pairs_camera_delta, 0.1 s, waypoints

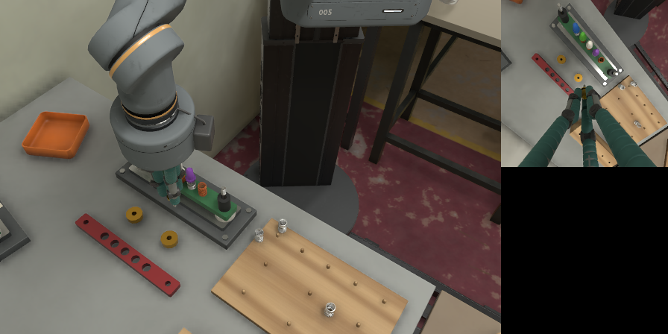R -123 36 706, -3 52 85, 59 -68 44, 11. Base. Camera 737, 0 -64 -77

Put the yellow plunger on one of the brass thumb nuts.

position x=-14 y=+35 z=+16 rotation rx=+2.5 ry=-1.2 rz=+1.0 grip=-4 | base forward=+0 left=+0 turn_left=+0.0
